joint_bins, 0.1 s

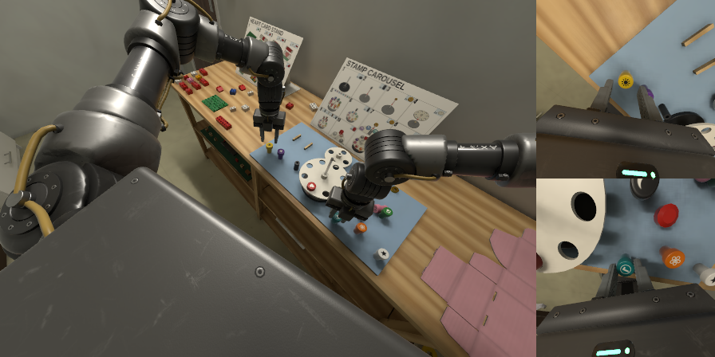R joints 96 2 -112 110 -67 -1 9, 415 -32 54, 0 0 -100, 13 -99 0, 29. L joints 105 34 -126 91 -63 12 -12, 565 322 86, 0 0 -100, 38 -93 0, 43. Torso joints 673. Camera 110 38 597, 47 30 -83, 54 -84 0

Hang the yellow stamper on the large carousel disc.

134 129 133 131 125 134 130 56 128 128 128 128 128 128 128 100 128
